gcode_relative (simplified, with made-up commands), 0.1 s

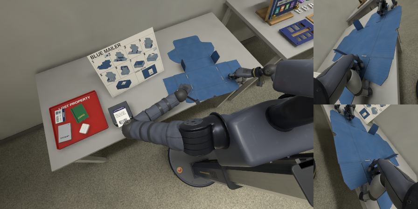R 412 -295 -2, 5 5 -100, 67 74 7, 27, tips 15 18 107, 17 75 107, 6 44 75, -10 40 66, -22 39 59. L 395 76 -2, 5 -5 -100, -73 67 -7, 27, tips 15 -18 106, 16 -75 107, 6 -44 74, -10 -40 66, -21 -39 60. Base. Camera 21 371 880, 37 -9 -92, -25 -97 -1

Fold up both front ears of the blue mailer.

T1 G91 G1 X-0.1 Y0.8 Z3.7 A0.0 B0.0 C0.0 S25.5
T2 G91 G1 X-0.1 Y-0.6 Z3.8 A0.0 B0.0 C0.0 S26.1
